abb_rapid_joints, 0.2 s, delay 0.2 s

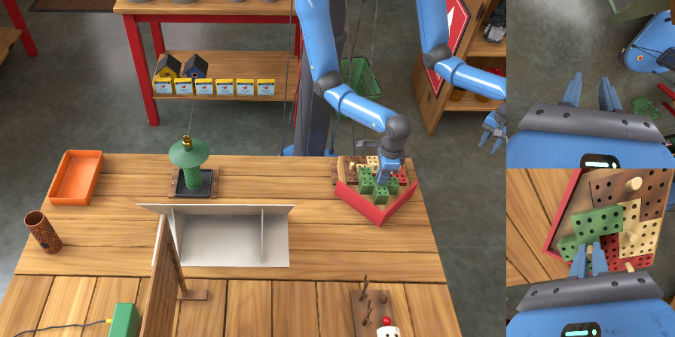R joints -10 21 86 0 -107 -56, 554 -134 116, 0 0 -100, -91 41 0, 13. L joints 9 23 83 0 -106 104, 563 289 111, 0 0 -100, -92 -39 0, 34. Torso joints 802. Base. Camera 1239 -839 1201, -61 23 -76, 36 93 0
T_ROB_R: MoveAbsJ [-9.9,21.3,85.6,-0.2,-107.0,-56.0], vmax, fine, tool0;
T_ROB_R: g_MoveTo 12.7;
T_ROB_L: MoveAbsJ [8.6,22.6,82.9,-0.1,-105.7,104.4], vmax, fine, tool0;
T_ROB_L: g_MoveTo 34.0;
Set_torso [802.3];
Set_base [0.0,0.0,0.0];

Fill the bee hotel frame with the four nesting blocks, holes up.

T_ROB_R: MoveAbsJ [-9.9,20.5,82.1,-0.2,-102.5,-55.9], vmax, fine, tool0;
T_ROB_R: g_MoveTo 0.0;
T_ROB_L: MoveAbsJ [8.6,22.6,83.0,0.0,-105.8,104.3], vmax, fine, tool0;
Set_base [0.0,-0.1,0.0];
